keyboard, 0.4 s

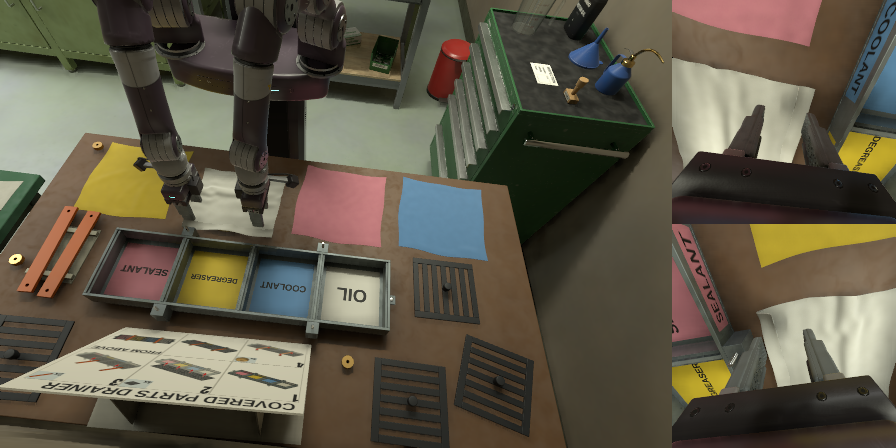R -314 754 503, 0 100 -1, 9 1 100, 47. L -138 753 491, 0 100 0, -8 0 -100, 47. Base. Camera 812, 7 85 53, 100 -8 0

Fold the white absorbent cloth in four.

R> d4 r4 w47 z7 L> d5 r4 w47 z7
